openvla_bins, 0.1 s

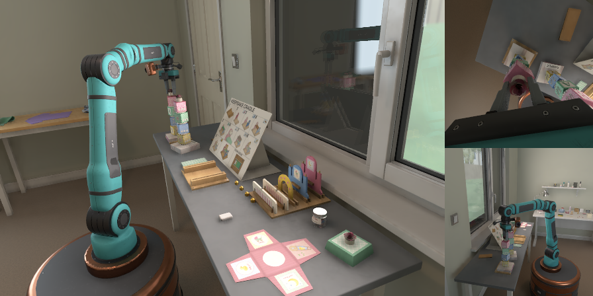R -296 -326 1674, 7 93 35, 87 11 -48, 36. Base. Camera 553, -7 -93 -35

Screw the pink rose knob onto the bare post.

128 129 128 129 147 135 57 128 128 128
